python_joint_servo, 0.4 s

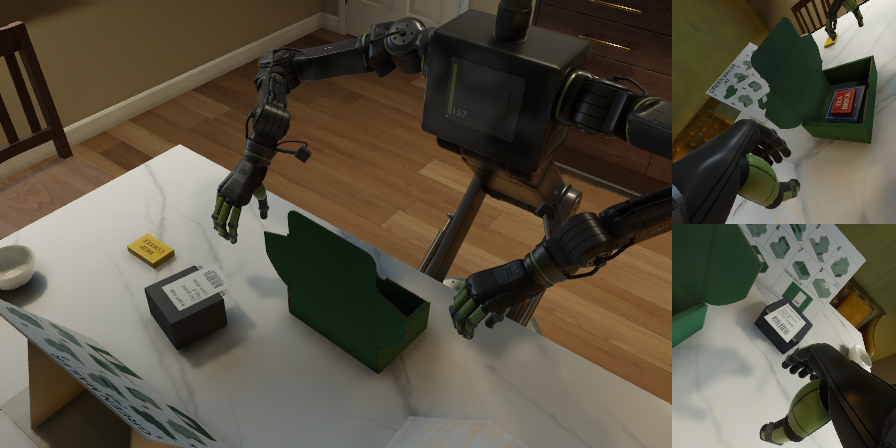R joints 51 62 -53 112 49 -71 46, 507 -293 847, 0 0 -100, 100 0 0, 80, tips 15 -1 124, 21 94 126, 4 94 125, -13 95 121, -27 92 108. L joints 118 63 -126 104 115 -33 -21, 506 236 920, 9 -10 -99, -66 74 -13, 31, tips 15 -24 125, 21 -70 125, 4 -69 125, -12 -71 121, -27 -73 109. Torso joints 344. Base. Camera 1212 498 1713, -61 -48 -64, -62 78 1
right.servo_j([0.895, 1.080, -0.927, 1.947, 0.849, -1.233, 0.797])
right.gripper.move(0.080)
right.move_thumb(0.015, -0.001, 0.124)
right.move_index(0.021, 0.094, 0.126)
right.move_middle(0.004, 0.094, 0.125)
right.move_ring(-0.013, 0.095, 0.121)
right.move_little(-0.027, 0.092, 0.108)
left.servo_j([2.057, 1.095, -2.206, 1.813, 2.002, -0.582, -0.374])
left.gripper.move(0.031)
left.move_thumb(0.015, -0.024, 0.125)
left.move_index(0.021, -0.070, 0.125)
left.move_middle(0.004, -0.069, 0.125)
left.move_ring(-0.012, -0.071, 0.121)
left.move_little(-0.027, -0.073, 0.109)
torso.move(0.344)
base.move(0.000, 0.000, 0.000)

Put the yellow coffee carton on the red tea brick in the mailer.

right.servo_j([0.933, 1.071, -0.938, 1.597, 0.996, -1.045, 0.483])
right.move_little(-0.028, 0.096, 0.106)
left.servo_j([2.054, 1.095, -2.207, 1.814, 2.001, -0.578, -0.374])
left.move_index(0.021, -0.069, 0.125)
left.move_middle(0.004, -0.070, 0.125)
left.move_ring(-0.013, -0.071, 0.121)
left.move_little(-0.027, -0.072, 0.109)
torso.move(0.346)
